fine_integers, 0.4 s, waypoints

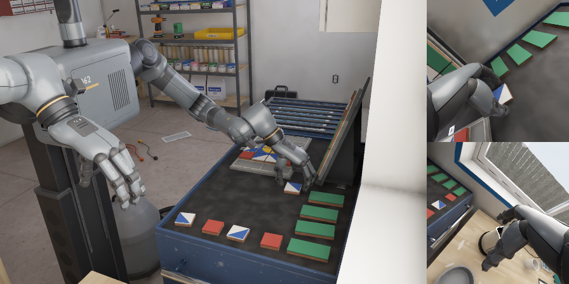R 418 -332 272, 0 0 -100, 100 0 0, 96, tips 17 -13 122, 29 106 123, 6 107 125, -18 107 121. L 605 178 21, 2 1 -100, -100 -6 -2, 54, tips 17 -11 124, 27 -82 125, 6 -82 125, -13 -40 67. Base. Camera 844 -728 597, -43 80 -42, 89 45 -7
41806,-33198,27176,-22170,-22221,67,9600,1686,-1272,12193,2906,10597,12349,560,10701,12461,-1797,10680,12108,60492,17779,2103,-22765,21413,-89,5408,1672,-1113,12416,2671,-8159,12494,560,-8183,12459,-1311,-4029,6658,0,0,0

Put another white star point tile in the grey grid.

41800,-33222,27165,-22203,-22215,5,9600,1682,-1266,12195,2905,10593,12350,560,10697,12462,-1797,10676,12109,60510,17737,1701,-22761,21420,-100,4910,1663,-1480,12414,2621,-7609,12494,560,-7633,12459,-1312,-4005,6707,-4,2,2
